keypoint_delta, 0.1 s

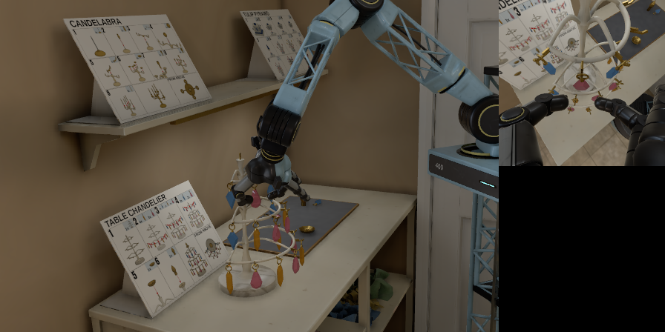R 2 484 1466, -20 82 53, 93 -1 37, 42, tips 0 -34 158, 30 124 157, 0 31 160, -30 124 157. Base. Camera 788, -1 26 97, 100 5 0

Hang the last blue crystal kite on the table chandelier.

R500499499t500499500i500500499m500500500r500501499 B500500500
